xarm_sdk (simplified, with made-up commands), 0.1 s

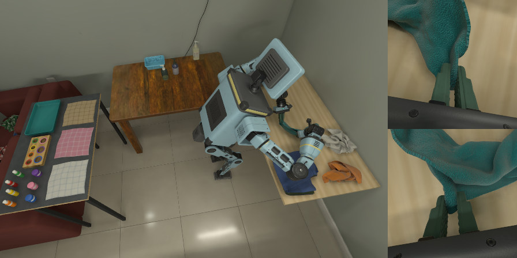R 462 -220 909, 1 40 -92, 100 -1 1, 14. L 405 -52 880, 4 -58 -81, -100 -7 0, 8. Base. Camera -370 -883 2207, 5 55 -83, 99 -15 -4
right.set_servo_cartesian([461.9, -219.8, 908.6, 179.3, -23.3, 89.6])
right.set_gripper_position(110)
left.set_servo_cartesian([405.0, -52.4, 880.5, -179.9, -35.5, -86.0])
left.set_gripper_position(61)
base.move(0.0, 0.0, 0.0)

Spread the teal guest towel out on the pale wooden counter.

right.set_servo_cartesian([462.4, -216.7, 919.4, 179.2, -24.3, 89.6])
right.set_gripper_position(61)
left.set_servo_cartesian([410.4, -43.2, 894.4, -179.9, -35.4, -86.3])
left.set_gripper_position(52)
base.move(-0.1, 0.0, 0.0)
